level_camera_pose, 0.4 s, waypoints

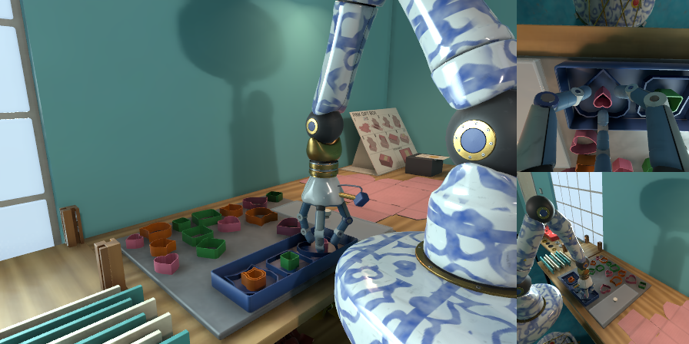R 130 315 671, 0 100 0, -97 0 -22, 40, tips 0 -28 145, 24 14 145, -25 15 146. Base. Camera 354, -1 23 97, 100 3 0
R533579418500600500403500478040t500500500i500500500m500500500 B500500500

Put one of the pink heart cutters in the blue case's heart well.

R531572418500600500402500479055t500494502i508505502m496502502
